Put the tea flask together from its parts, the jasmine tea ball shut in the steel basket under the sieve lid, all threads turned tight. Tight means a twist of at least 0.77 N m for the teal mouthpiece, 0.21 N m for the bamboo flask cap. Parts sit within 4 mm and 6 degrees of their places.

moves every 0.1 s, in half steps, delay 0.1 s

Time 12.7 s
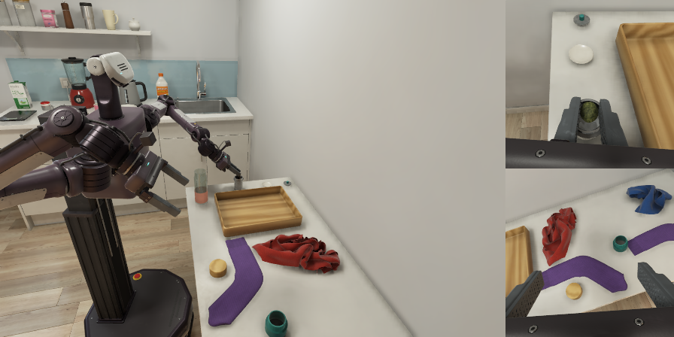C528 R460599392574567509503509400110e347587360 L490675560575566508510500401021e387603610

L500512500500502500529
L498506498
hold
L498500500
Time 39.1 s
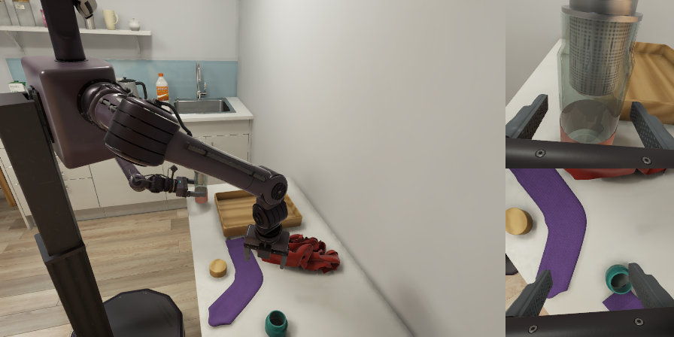C528 R515654389501598519598503480089e458540352 L449679527593524527528500404096e336613538

R524582447483484498500
R526574446483484498500
R523560451486486498500
R517544462489490498500
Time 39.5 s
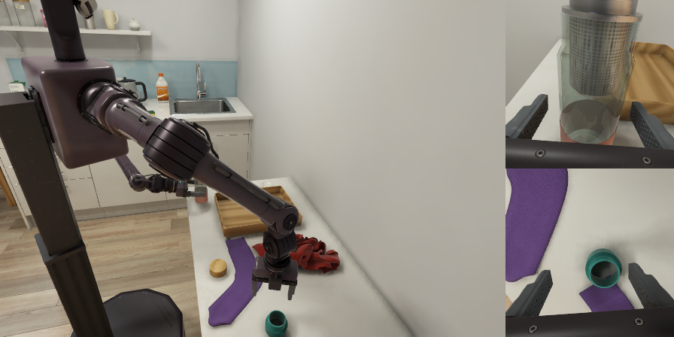C528 R522673377499600506600501493089e469551359 L449679527593524527528500404096e336613538

R511526475
R505510488497498497500
R501502496
hold
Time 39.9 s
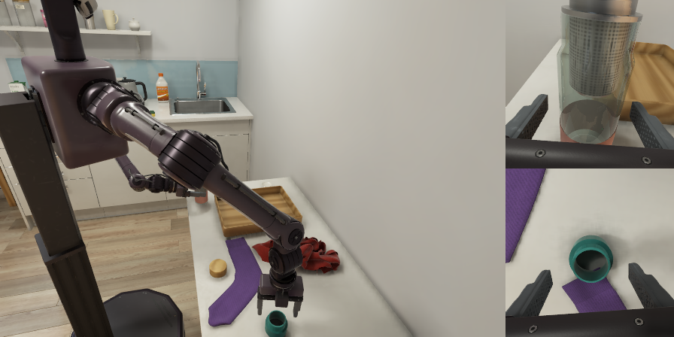C528 R525680371500600501600500498089e472556363 L449678527593524527528500404096e336613538

R497498500
hold
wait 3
R494496500
hold
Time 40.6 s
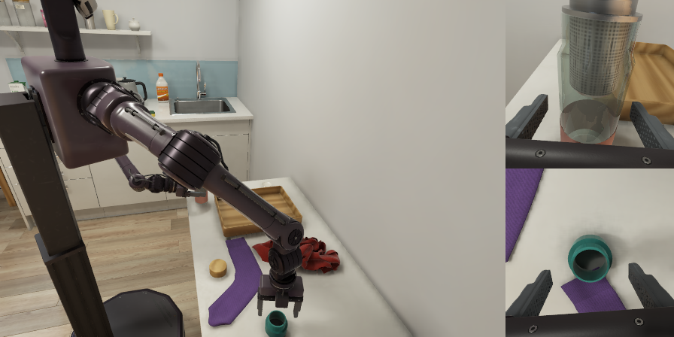C528 R525680371500600500600500498089e472557363 L449679527593524527528500404096e336613538

R496496502
hold
hold
R498506499500500500494
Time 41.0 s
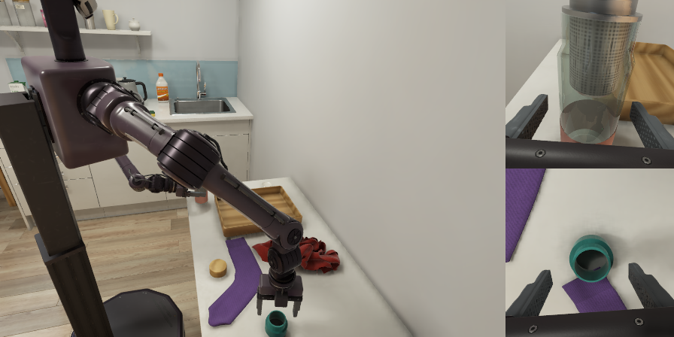C528 R525680371500600500600500498089e471556363 L449679527593524527528500404096e336613538

R498514499
R497526500
R497538500
R497544500
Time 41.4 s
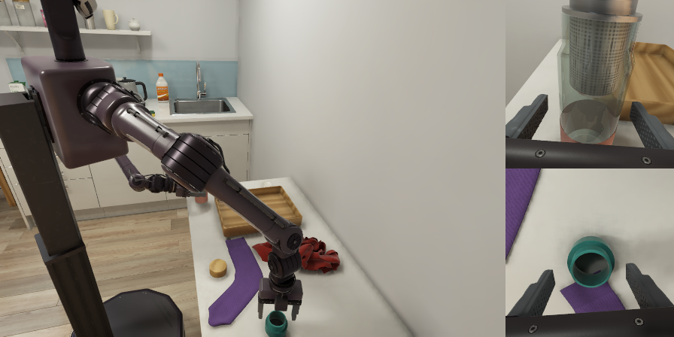C528 R525685371500600500600500498083e473559364 L449678527593524527528500404096e336613538

R498542499
R497534500500500500500
R497524500
R497512500
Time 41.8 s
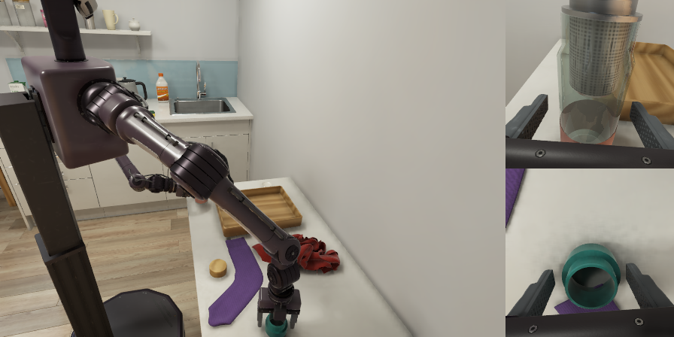C528 R525694371500600500600500498083e475566368 L449679527593524527528500404096e336613538

R497504500
hold
R497498500
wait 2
R497498500500500500460 L497498500500500500460
R497498500500500500460 L497498500500500500460
R497498500500500500460 L497500500500500500460
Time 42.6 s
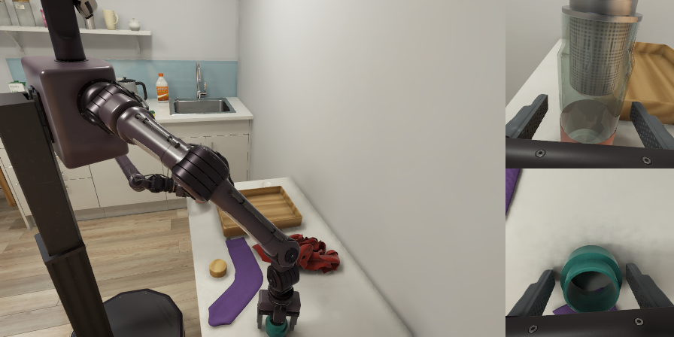C528 R525695371500600500600500498083e475568369 L449678527593524527528500404096e336613538

hold
hold
R497496500500500500460 L498498499500500500460
R497496500500500500460 L498498499500500500460
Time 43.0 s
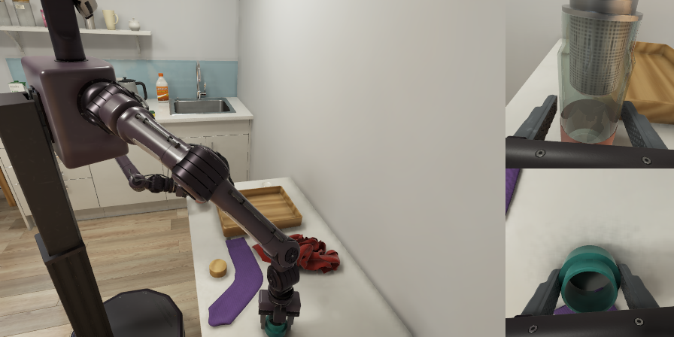C528 R525695371500600500600500498064e475568370 L449679527593524527528500404067e336613538

R497498500500500500490 L497498500501500498460
R497498500498500499490 L497498500501500498490
R497498500498500499490 L497498500500500500490
R497492500 L497498500500500500490
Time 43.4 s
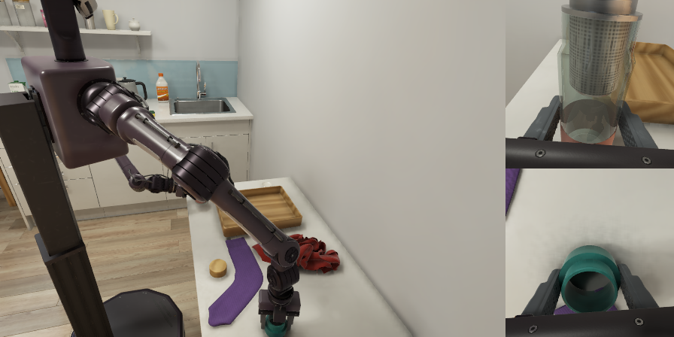C528 R525695371500600500600500498064e475568369 L449679527593524527528500404061e336613537

R497484500
R497470500
R497454500
R497448500
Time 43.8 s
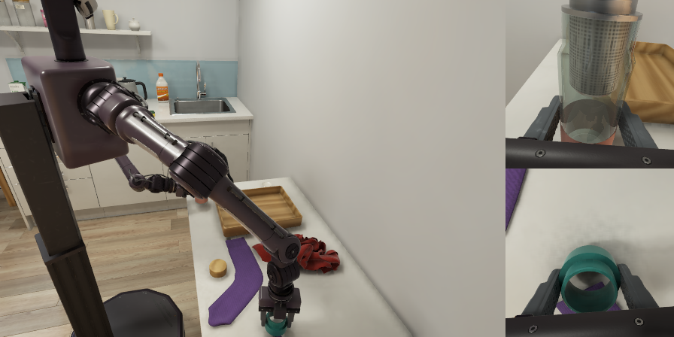C528 R525691371500600499600500498064e474565368 L449679527593524527528500404061e336613538

R497448500
R497458500
R497474500
R497486500
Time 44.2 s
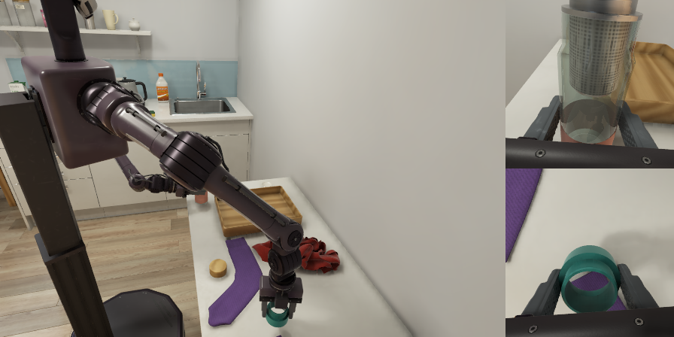C528 R525681371500600499600500498064e472558363 L449679527593524527528500404061e336613538

hold
hold
hold
R492494512500496500500
R483490525500492500500
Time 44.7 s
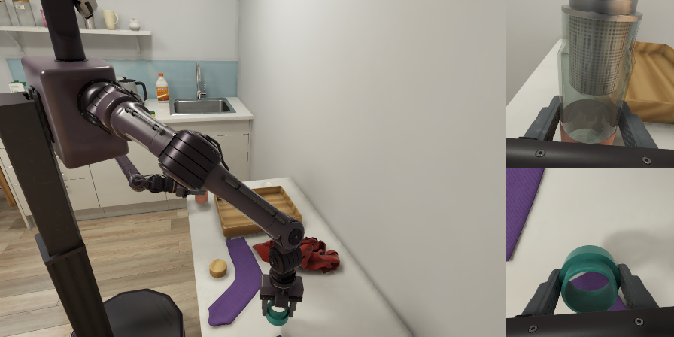C528 R525680371500600500600500498064e472557363 L449679527593524527528500404061e336613538

R473484543500486500500
R462478560500480500500
R454472574500476500500
R450470586502474501500
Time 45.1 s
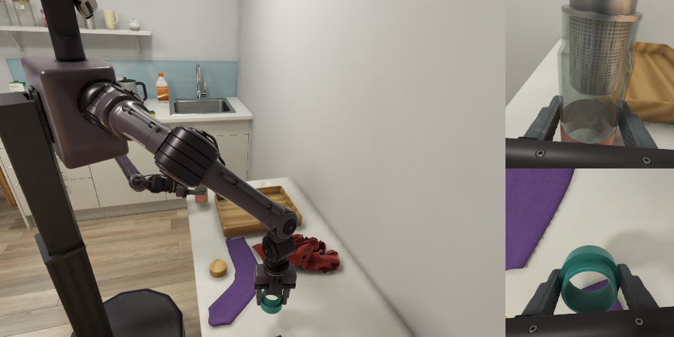C528 R520677380500600499600500508064e470554361 L449679527593524527528500404061e336613538

R449470590502472501500
R447470592500470500500
R447470589500470500500
R447470589500472500500
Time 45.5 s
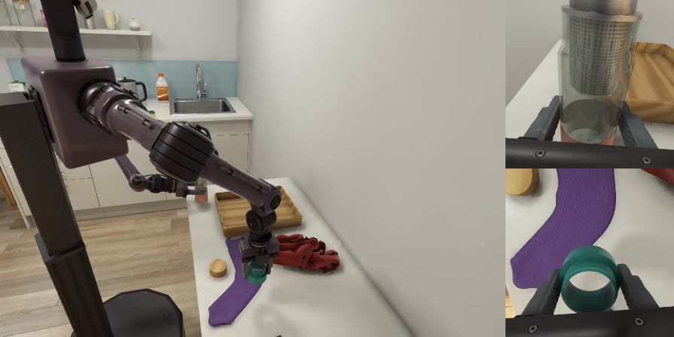C528 R509671400500600500595500530064e469552360 L449679527593524527528500404061e336613538

R447470592500472500500
R447470592500472500500
R447470589500472500500
R447470589502472501500e530526536
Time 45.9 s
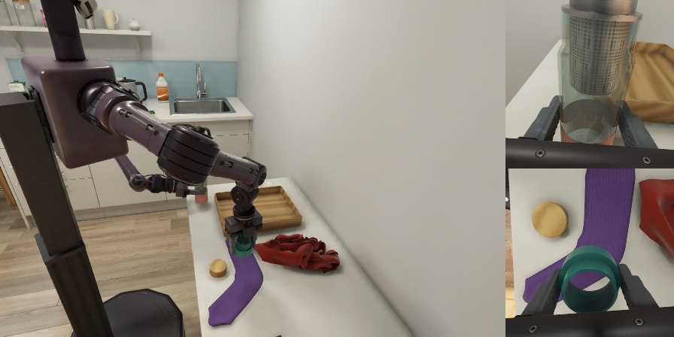C528 R497664420500600500587500550064e472555363 L449679527593524527528500404061e336613538

R449470590502470501500
R449468590500470500500
R445470588499472502500
R447470592500472500500
